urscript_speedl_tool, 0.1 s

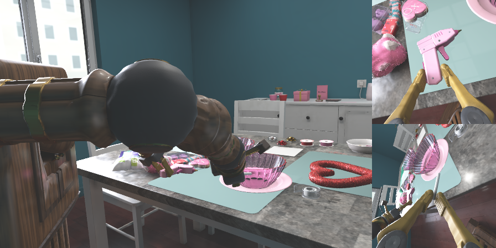R 112 254 716, 20 52 83, 12 83 -55, 5. L -96 339 1022, 40 80 45, 75 0 -66, 30. Camera 1152, -1 16 99, 100 5 0

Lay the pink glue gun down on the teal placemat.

speedl(in_tool([0.000, 0.000, 0.000, 0.00, 0.00, 0.00]), a=5) # right
rq_move(255) # right
speedl(in_tool([0.000, 0.000, 0.000, 0.00, 0.00, 0.00]), a=5) # left
rq_move(255) # left
